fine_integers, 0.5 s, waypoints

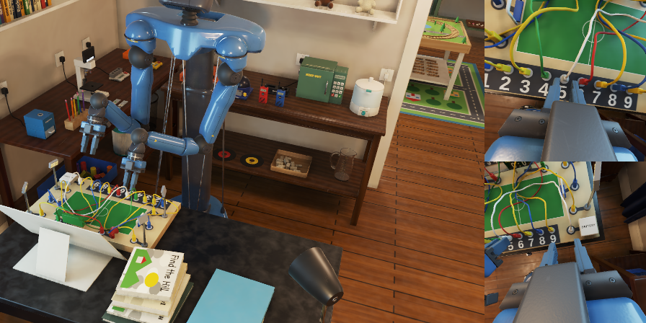R 442 -301 174, 54 0 -84, 0 -100 0, 35. L 494 -83 73, 53 0 -85, 0 -100 0, 22. Base. Camera 1937 760 1306, -81 -20 -55, -28 96 8
44244,-30103,17362,30158,-14,8755,3501,49437,-8272,7329,30195,69,8632,2201,0,0,0

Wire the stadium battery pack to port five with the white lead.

44207,-30129,17329,30159,-15,8759,3501,45911,-6402,13828,30207,73,8657,3501,4,29,2
